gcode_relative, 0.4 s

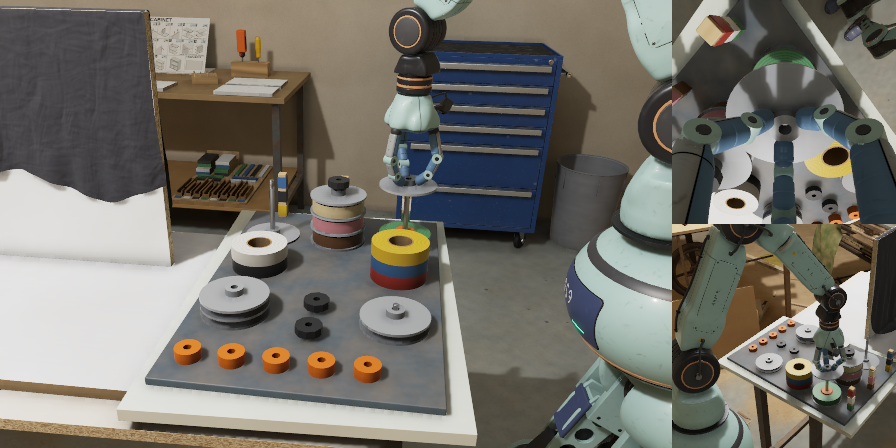R 350 -178 202, 0 0 -100, -27 96 0, 22, tips 0 -18 146, 17 10 146, -17 9 146. Base. Camera 411 840 554, 6 -91 -41, -100 -7 2

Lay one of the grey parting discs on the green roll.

G91 G1 X-0.1 Y0.0 Z-9.9 A0.0 B0.0 C0.0 S7.0
